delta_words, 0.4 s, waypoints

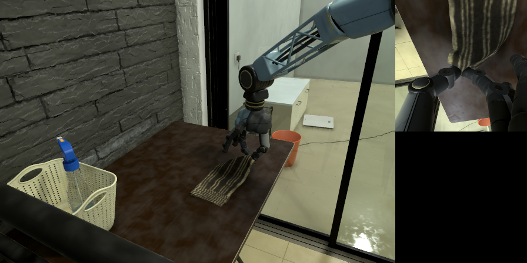R 165 507 861, -1 100 4, -73 -4 68, 0, tips 0 -12 177, 30 95 176, 0 11 179, -30 94 176. Camera 1299, -2 43 90, 100 5 0

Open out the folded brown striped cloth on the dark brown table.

R right 30 down 27 near 3 cw 3t500514494i500501500m500478490r500500500
